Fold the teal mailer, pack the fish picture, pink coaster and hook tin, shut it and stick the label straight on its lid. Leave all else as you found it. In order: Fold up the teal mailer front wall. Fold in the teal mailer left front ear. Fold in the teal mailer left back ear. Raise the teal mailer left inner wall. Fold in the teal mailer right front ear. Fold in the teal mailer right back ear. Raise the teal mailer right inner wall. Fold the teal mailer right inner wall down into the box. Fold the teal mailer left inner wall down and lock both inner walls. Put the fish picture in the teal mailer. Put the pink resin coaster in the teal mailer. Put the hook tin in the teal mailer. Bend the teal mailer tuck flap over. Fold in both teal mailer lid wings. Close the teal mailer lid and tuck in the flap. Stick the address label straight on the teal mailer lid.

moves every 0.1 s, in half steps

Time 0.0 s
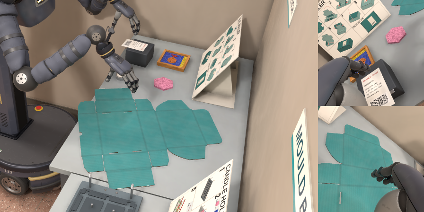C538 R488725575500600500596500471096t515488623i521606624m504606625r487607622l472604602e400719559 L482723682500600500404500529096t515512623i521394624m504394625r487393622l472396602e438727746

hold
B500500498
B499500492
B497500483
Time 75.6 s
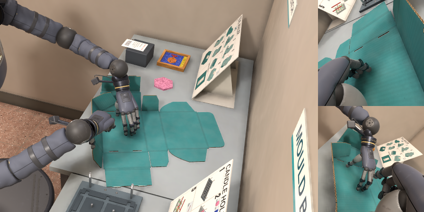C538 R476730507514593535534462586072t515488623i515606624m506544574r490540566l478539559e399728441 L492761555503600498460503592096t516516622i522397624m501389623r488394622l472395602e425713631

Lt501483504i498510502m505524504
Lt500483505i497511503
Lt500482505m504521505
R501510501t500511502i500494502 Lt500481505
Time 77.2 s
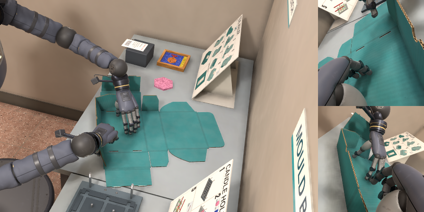C538 R480746512514593535534462586049t516502624i515590625m506544575r490540566l478539559e397734447 L492760555504600497459504591096t516513623i520404626m505394625r488394622l472395602e425713632

R555480529 Li501502501
R546482542 Lm501516503
R535486554t498503500 Lt497483504
R521494559 Li501503501m500516503
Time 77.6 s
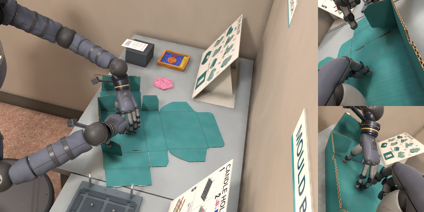C538 R487742522514593535534462586053t514499624i515590625m506544575r490540566l478539559e407734452 L492760555504600497459504591096t515513623i520404627m505394626r488394622l472395602e425713632

R505500560t500505501 Li502502500
R491506559 Li502501500m500515503
R479512551t501506501 Li502500500
R469518544
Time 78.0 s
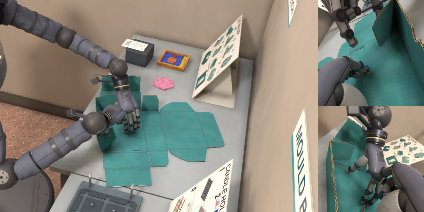C538 R483742533515593535534462586049t513503625i515590625m506544575r490540566l478539559e409736457 L492760555504600497459504591096t515512623i520404626m505394625r488394622l472395602e425713632

R463524533t502504500e470522511
R469522522 Li502502501m500515503
R487514509t502501500 Li502501500
R509504498 Li502500500
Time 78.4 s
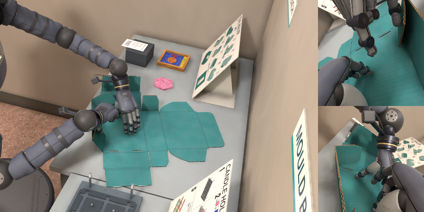C538 R477745537515593535534462586046t515506625i515590625m506544575r490540566l478539559e404739458 L492760555504600497459504591096t515512623i520404626m505394625r488394622l472395602e425713632

R534494481t502499500 Li503499500m500514503
R547486466500500503500 Li503500500
R546482456t501498500 Lt497484504i502500500
R537486448t501497500 Li501500500
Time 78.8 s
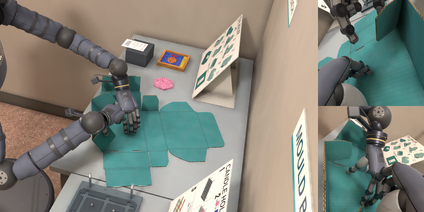C538 R484741530514593535534462586047t516505625i515590625m506544575r490540566l478539559e409736456 L492760555504600497459504591096t515512623i521403626m504394625r488394622l472395602e425713632

R526490442t500498500
R516500437500504500500t499499500
R506524438500512500500
R487536450500516503500 Lm500514503
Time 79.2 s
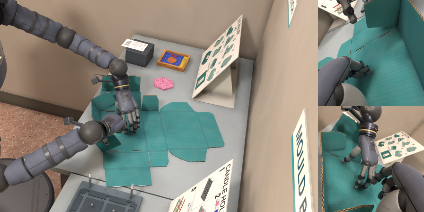C538 R485742517516593534539462584049t515503625i515590625m506544575r490540566l478539559e405734450 L492760555504600498459504591096t515512623i521403626m504394625r488394622l472395602e425713632

R452528473500510503500e425508479 Li501499499
R432514504e429510486
R447506539 Lm500513504
R480504558
